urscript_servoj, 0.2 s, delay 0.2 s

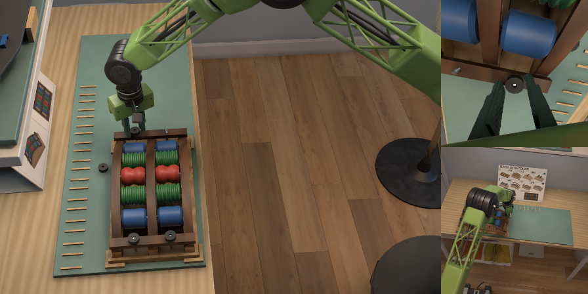R joints 2 54 80 0 45 48, 1007 -32 859, 0 -1 -100, 76 64 0, 33. Torso joints 648. Base. Camera 646 1050 2001, 8 -68 -73, -99 -13 1
servoj([0.0321, 0.9500, 1.4020, -0.0081, 0.7872, 0.8442])
rq_move(175)
set_torso([0.648])
set_base([0.000, 0.000, 0.0000])

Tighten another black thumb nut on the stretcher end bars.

servoj([0.0313, 0.9494, 1.4018, -0.0127, 0.7905, 0.2048])
set_base([0.000, 0.000, -0.0002])
